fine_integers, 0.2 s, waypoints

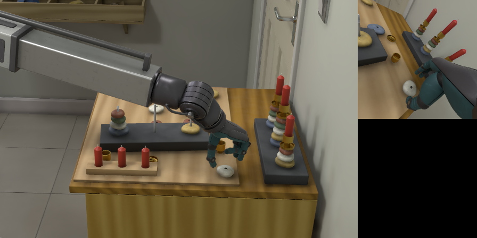R 863 -222 854, -1 0 -100, 91 42 -1, 62, tips 15 9 122, 24 86 123, 6 86 123, -8 31 77, -18 32 68. Base. Camera 571 -1483 1667, 12 87 -48, 99 -12 3
86306,-22208,85448,-16839,-26452,74,6248,1475,865,12205,2413,8601,12275,621,8625,12272,-829,3138,7688,-1832,3236,6829,0,0,0

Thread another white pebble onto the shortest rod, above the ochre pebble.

86368,-22412,85229,-16781,-26484,23,6307,1485,872,12206,2411,8622,12273,617,8647,12274,-830,3098,7794,-1828,3288,7056,-9,6,-2
